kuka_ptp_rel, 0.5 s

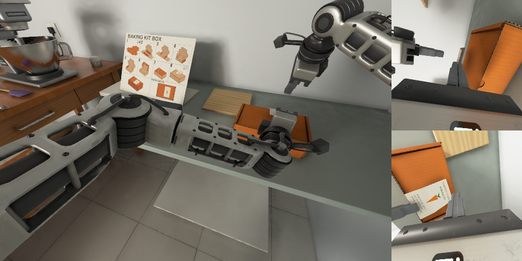R joints 89 35 -67 72 66 -94 -38, 616 -248 172, 39 -5 -92, 86 -33 39, 0. L joints 84 -9 -105 84 -5 -67 13, 522 -214 125, 89 -45 -10, -9 4 -99, 0. Torso joints 339. Base. Head 6 40. Camera 125 8 387, 76 8 -64, 10 -100 0

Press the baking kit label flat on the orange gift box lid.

R: PTP_REL {A1 -0.74, A2 -0.01, A3 -0.05, A4 -0.38, A5 0.17, A6 0.26, A7 -0.24}
L: PTP_REL {A1 -0.80, A2 -0.71, A3 -0.32, A4 -0.99, A5 -0.65, A6 0.08, A7 0.25}
